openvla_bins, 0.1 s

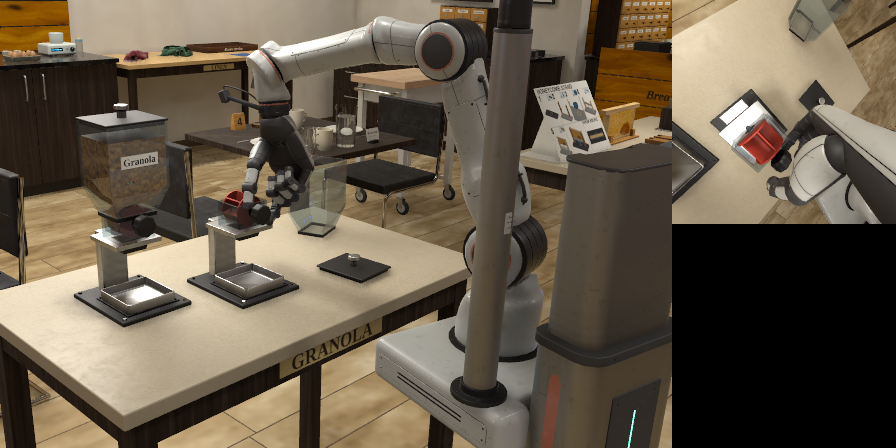R -157 -32 1567, -27 90 -34, 47 43 77, 34, tips 22 28 177, 21 105 178, 9 62 105, -14 57 94, -31 55 84. Camera 1506, 3 -95 -31

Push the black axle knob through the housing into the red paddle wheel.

131 124 123 128 128 128 65 128 128 128 128 128 128 128 128 128 128 128 128 128 128 128
